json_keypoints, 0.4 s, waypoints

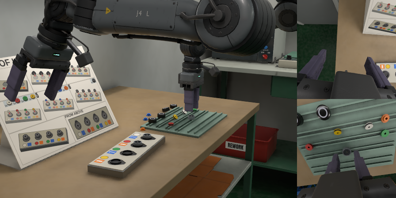R 227 -347 61, 0 0 -100, 0 -100 0, 36. L 326 294 228, 42 11 -90, -12 -98 -18, 94. Base. Camera -308 916 430, 47 -85 -24, -87 -49 0
{"right": {"points": [227.8, -347.0, 180.7, 227.2, -319.0, 60.7, 227.2, -374.6, 60.6]}, "left": {"points": [274.9, 280.8, 335.5, 319.1, 238.6, 217.5, 332.4, 350.0, 237.8]}, "base": [0.0, 0.0, 0.000]}

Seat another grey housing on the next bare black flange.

{"right": {"points": [227.7, -347.2, 153.3, 227.1, -319.5, 33.3, 227.0, -375.1, 33.3]}, "left": {"points": [275.3, 281.0, 335.6, 319.3, 238.9, 217.5, 332.5, 350.3, 237.7]}, "base": [-0.1, -0.2, 0.000]}
